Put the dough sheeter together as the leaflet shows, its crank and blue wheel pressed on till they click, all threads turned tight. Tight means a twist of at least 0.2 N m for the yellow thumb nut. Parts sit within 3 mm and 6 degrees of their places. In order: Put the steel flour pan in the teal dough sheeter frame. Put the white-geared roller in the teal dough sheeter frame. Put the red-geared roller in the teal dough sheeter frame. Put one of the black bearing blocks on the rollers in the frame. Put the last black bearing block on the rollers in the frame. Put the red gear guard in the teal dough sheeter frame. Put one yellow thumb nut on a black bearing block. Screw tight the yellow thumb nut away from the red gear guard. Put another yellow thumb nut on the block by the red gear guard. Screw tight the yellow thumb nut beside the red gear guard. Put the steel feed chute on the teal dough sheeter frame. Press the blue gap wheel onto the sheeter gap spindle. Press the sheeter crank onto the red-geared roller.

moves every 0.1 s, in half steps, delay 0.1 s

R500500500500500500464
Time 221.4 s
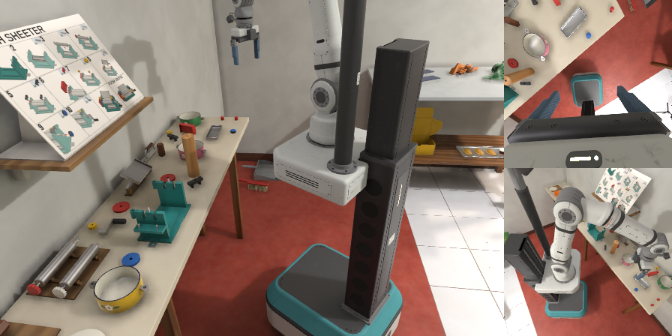C530 R490587612500600501568500573110e546497543

R496506502500502500500
R489516504500506500500
R477534510500512500500
R463556514500520500500
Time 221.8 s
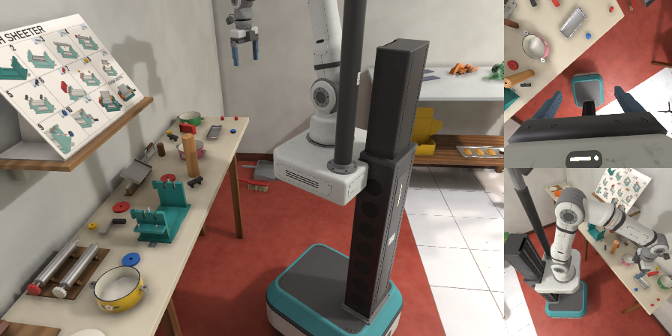C530 R488589613500600501570500571096e545498544

R447580521500528500500
R435600527500536500500
R428610529500540500500
R425616529500542500500
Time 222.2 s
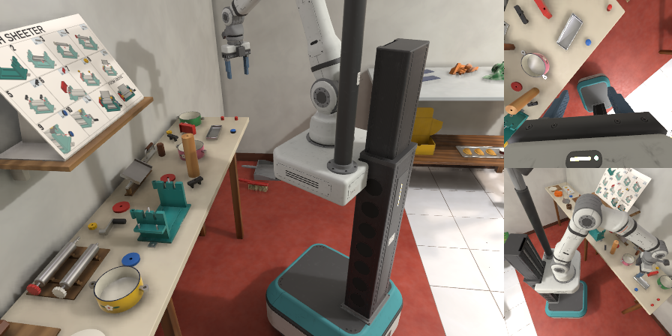C530 R477606617500600500583500555074e535502554

R424616531502542501500
R424618531502542501500
R424616531500542500500
R425616529499542502500
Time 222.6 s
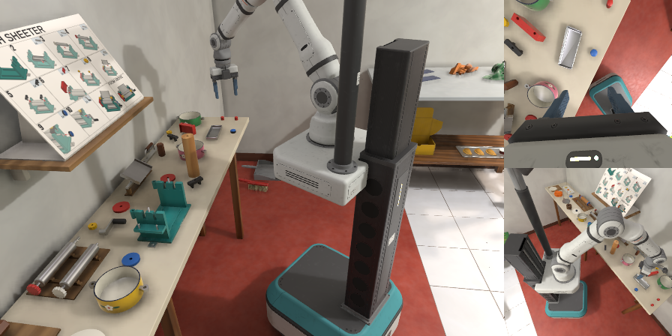C530 R462629623501600500596499529074e518514568

R427612531500540503500
R432604527502538501500
R440588524502532501500
R452572518502526501500
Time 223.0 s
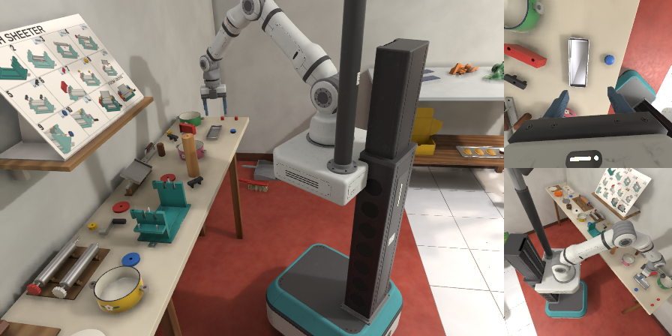C530 R448651629501600500600499502074e503531579

R466550514502518501500
R478532508500512500500
R488516506
hold
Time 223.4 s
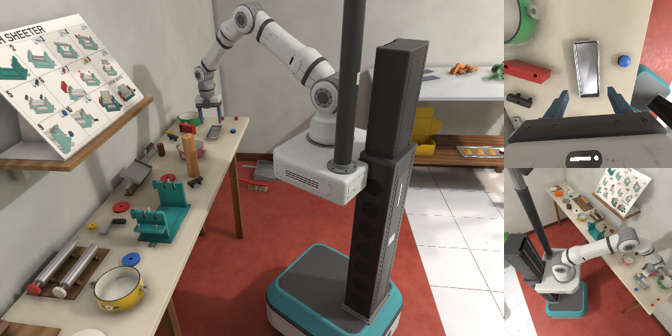C530 R442661631501600500600499490074e496543583

R500500500502500501500
hold
hold
hold
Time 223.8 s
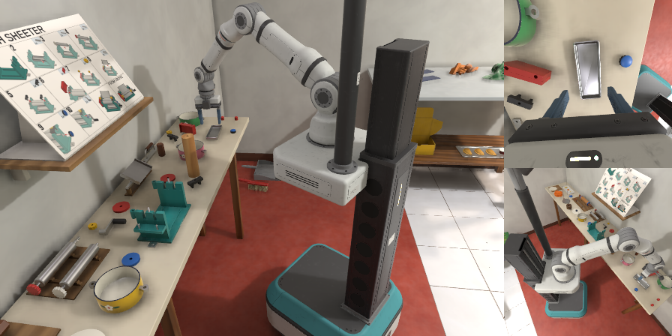C530 R442661631500600500600500490074e496543583

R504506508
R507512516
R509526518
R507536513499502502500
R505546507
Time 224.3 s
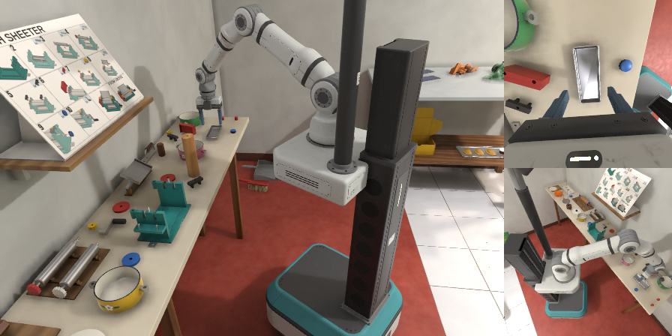C530 R443665634500600500600500490074e495546586

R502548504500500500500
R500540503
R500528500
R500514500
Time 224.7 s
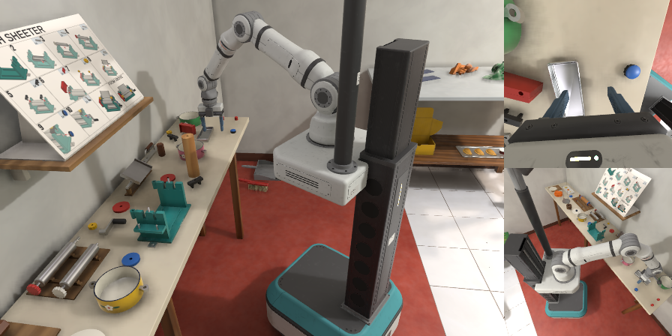C530 R443673635500600500600500490074e494551587

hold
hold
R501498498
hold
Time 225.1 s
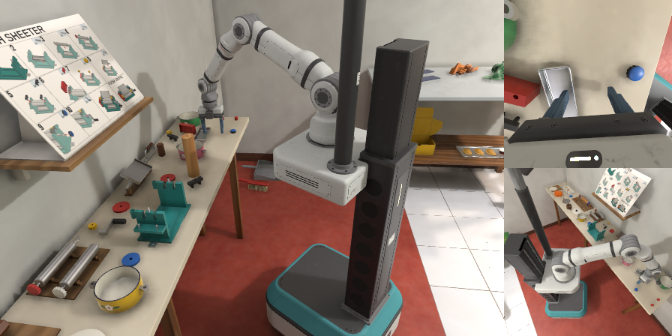C530 R443675635500600500600500490074e493552588

R500494500
R500486500
R500470500
R501452498
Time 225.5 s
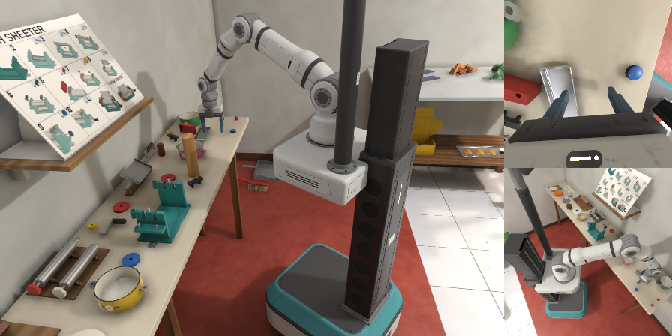C530 R443672635500600500600500490074e494550587

R497446497
R489454491
R474470482
R455482469
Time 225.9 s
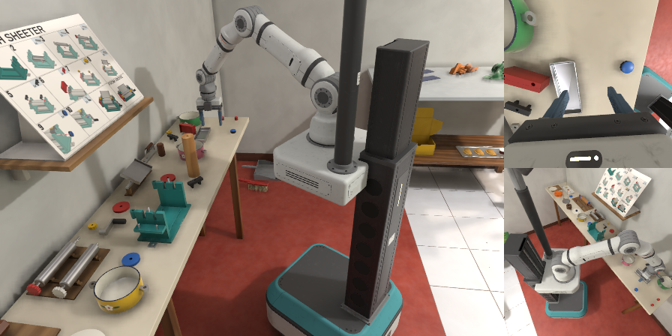C530 R442663634500600500599500490074e495546585

R446490465500498500500
R448494463
R459494472500498500500
R472494480
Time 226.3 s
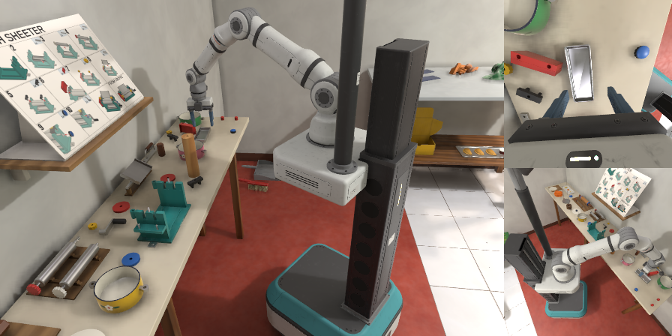C530 R432661627500600500600500491074e491546581

R485496490
hold
R498500499
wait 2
R500508500
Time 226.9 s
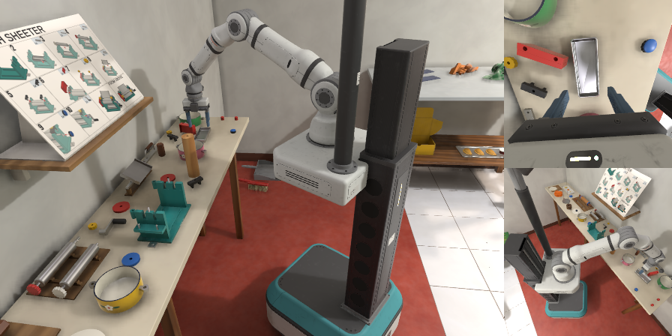C530 R429661625500600500600500491074e489547579

R500518500
R500534500
R498544499
R498550499
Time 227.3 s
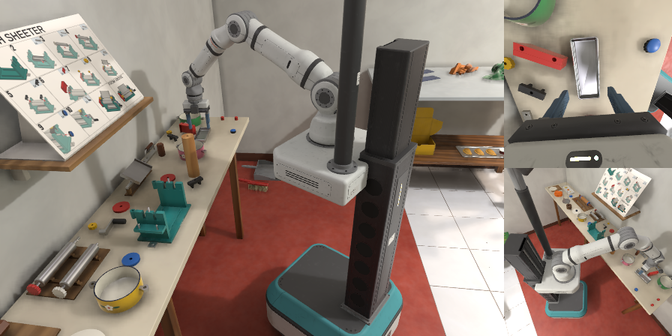C530 R429666625500600500600500491074e488551580

R500544500
R500534500
R500522500
hold
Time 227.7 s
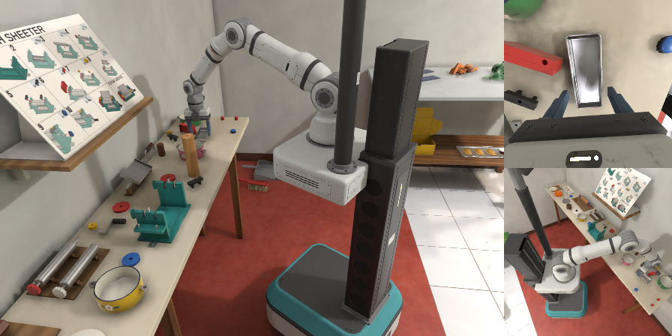C530 R429673625500600500600500491074e486555581

hold
hold
hold
hold
R500500500500500500470
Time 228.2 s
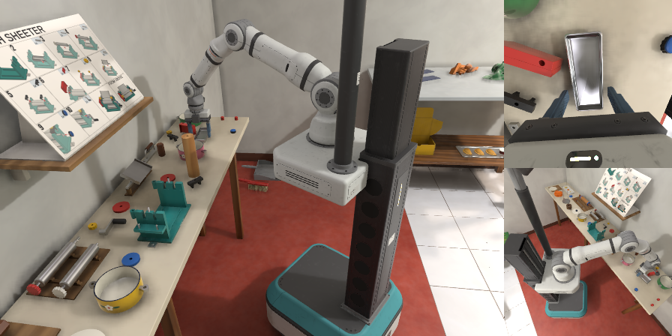C530 R429674625500600500600500491074e486556581

hold
hold
hold
hold
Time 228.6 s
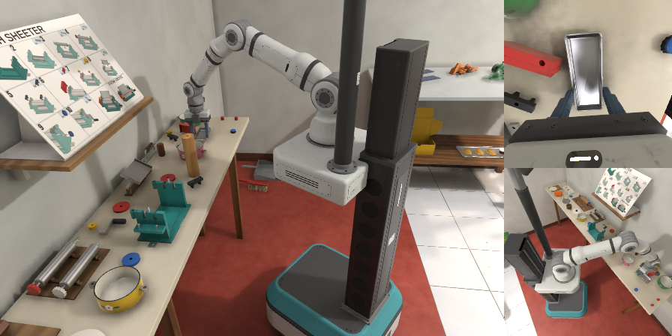C530 R429675625500600500600500491056e486556582

hold
R501492498
R501480498
R501462493
R499442479500502503500
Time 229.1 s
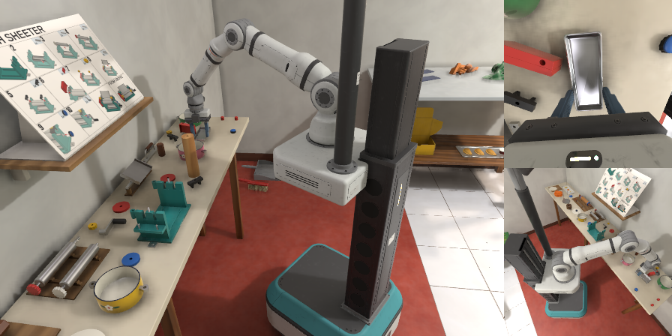C530 R429673625500600500600500491055e486555581

R495430449501506506500
R488426413500508510500
R480434384500510513500
R469442370499508514500
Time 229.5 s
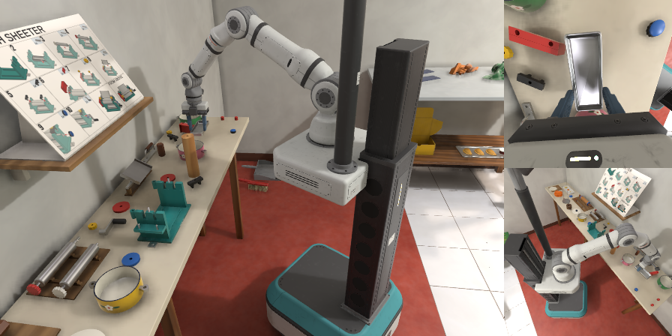C530 R428661616496600500599504488055e489542574

R458452367499506514500
R447460368499504517500
R442466368498500519500
R440470367499498520500
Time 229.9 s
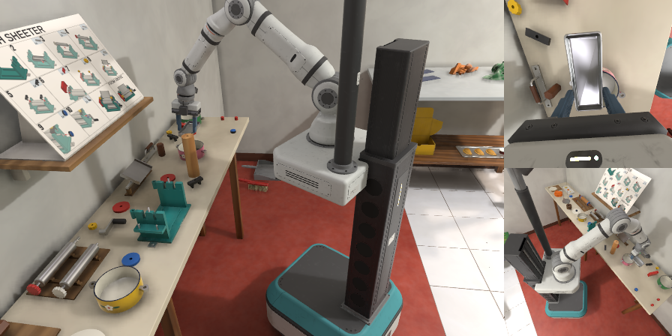C530 R419651589485599501598514483055e491530559

R446472366499498520500
R458476361499498520500
R472478359498498519500
R487482356497498516500
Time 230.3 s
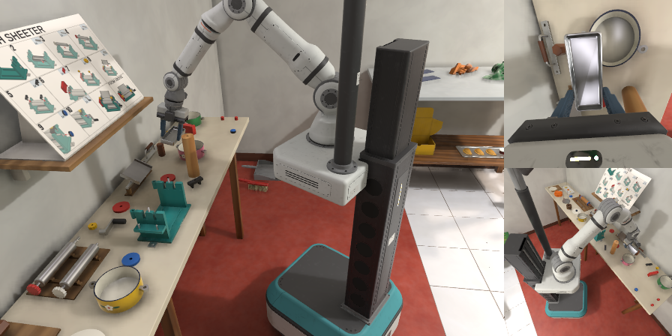C530 R408645559471596500594529484055e491523541

R500482356498500512500
R511484355
R517486354498500499500
R520486357499500492500
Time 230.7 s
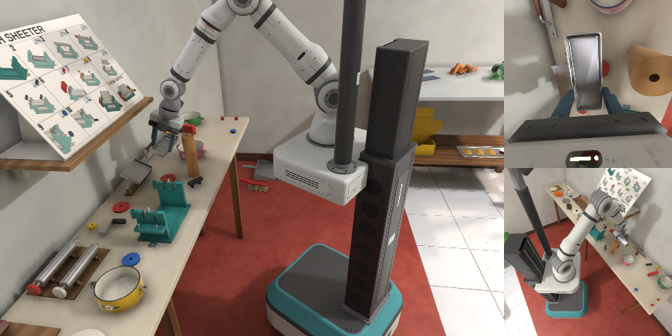C530 R408641530464593499592535484055e495519526

R523488357501500483500
R526488356500500477500
R526488356500500474500
R526486356500500472500
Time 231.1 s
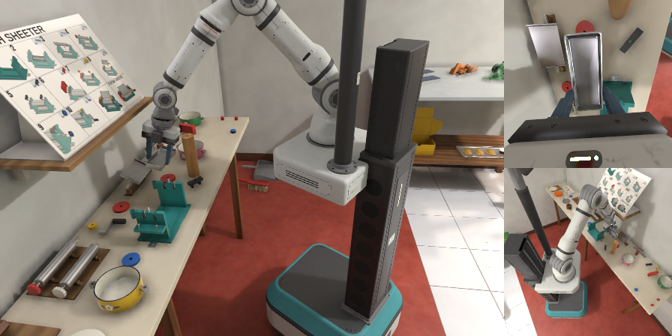C530 R412639504473596500595526484055e495519516

R523488362500500472500
R522496371500500474500
R518508394499500479500
R514522419500500484500
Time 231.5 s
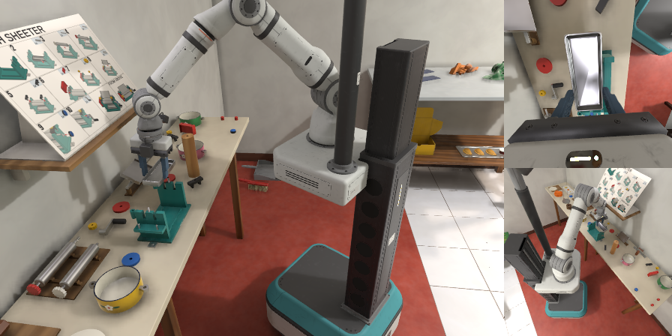C530 R417637477492600500598508484055e493524502

R509530448499500489500
R503530477
R501520493
hold
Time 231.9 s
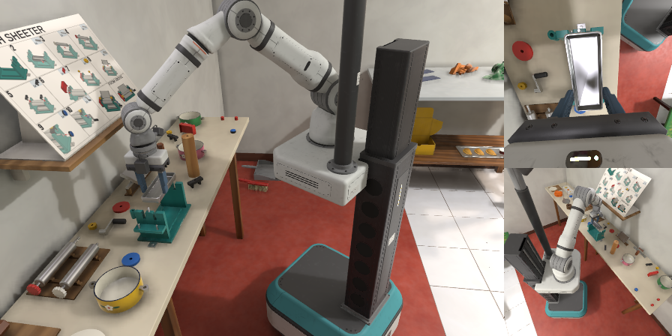C530 R419643465500600500599500484055e489531495

R500502500
hold
hold
hold
R493506502500502500500
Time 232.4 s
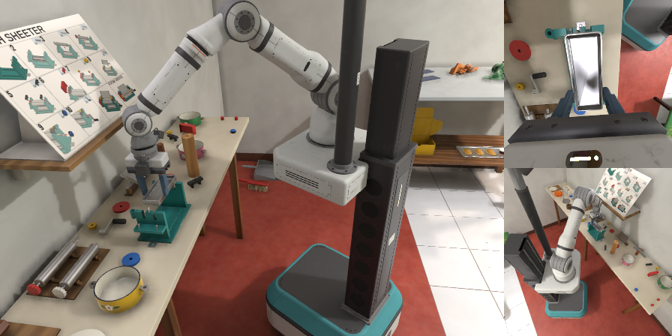C530 R419644465500600500599500484055e489532495

R489518504
R489536504502502501500
R493554502
R497572500
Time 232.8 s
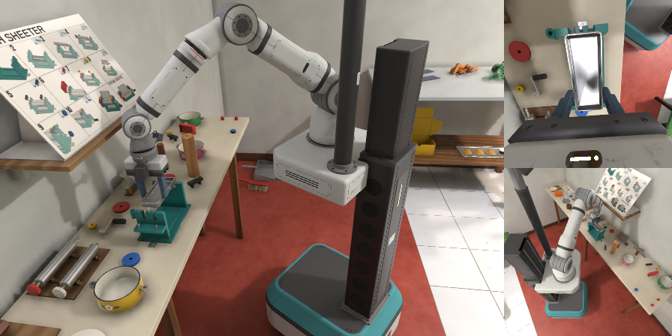C530 R417649465500600500599500483055e486536494

R498586499
R500584500
R500570500
R500548500
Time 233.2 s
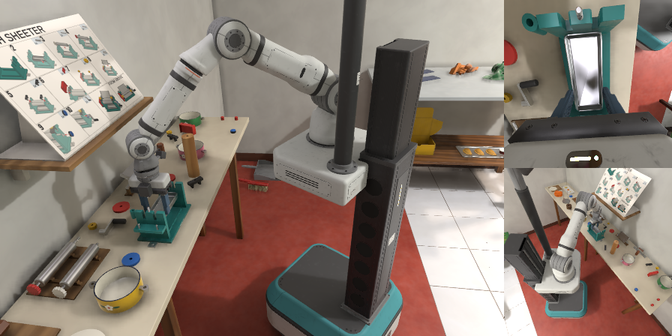C530 R417665465500600500599500483055e481545492

R500532500
R500522500
R500516500
hold
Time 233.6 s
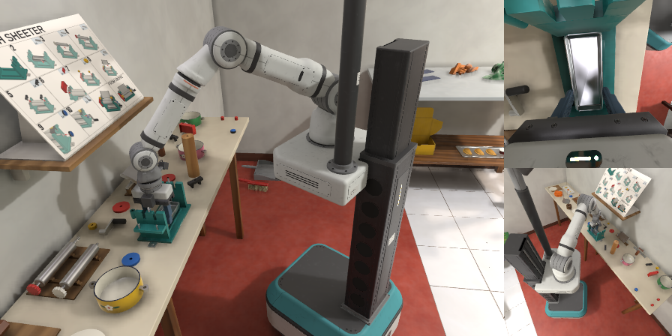C530 R416671465499600500598501483055e479547491

R500510500
R500510500500500497500
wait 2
R498500499500500500500
hold
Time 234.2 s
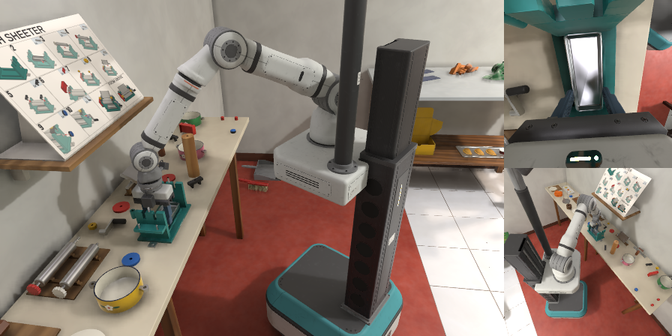C530 R416671465499600500598501483055e479548491

hold
hold
R502502501500500500511
hold
hold
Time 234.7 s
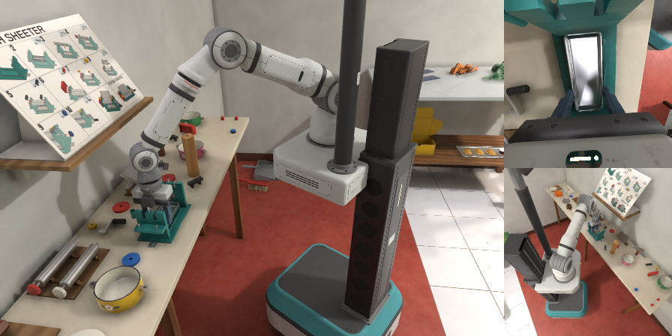C530 R416671465498600500598502483055e479547491

R500500500
hold
R500494500
R502486501500500497500
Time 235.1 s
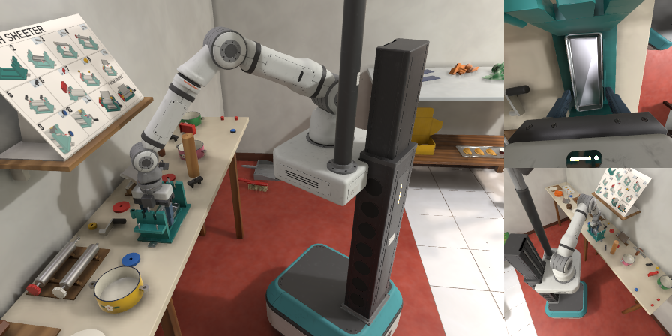C530 R416671465499600500598501483066e479547491

R502466501
R502444501
R507430501
R512426502
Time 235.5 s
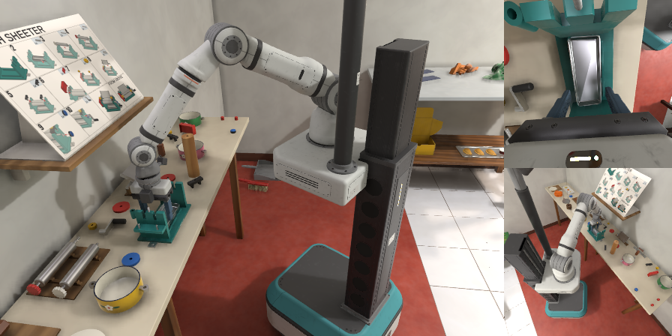C530 R416665465500600500598500483066e481544492

R529426508
R549426516
R558430521
R555438518
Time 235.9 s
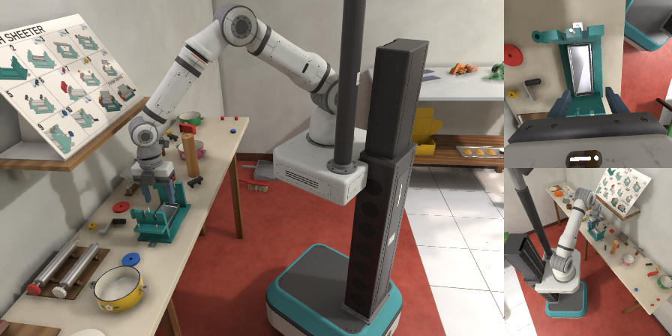C530 R422651467500600500598500483066e489532495

R540456514
R527472509
R513486506
hold
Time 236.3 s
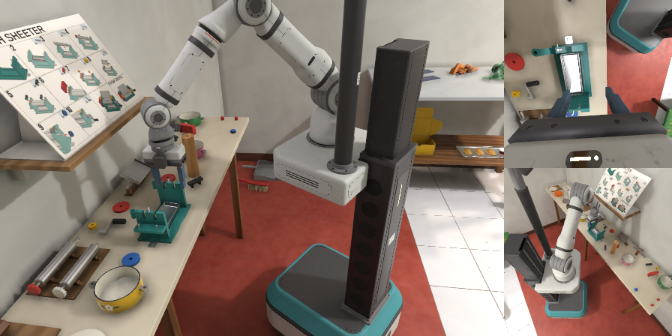C530 R430641470499600500598501483066e497523499

hold
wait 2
B501500503
B501500508
B502500516
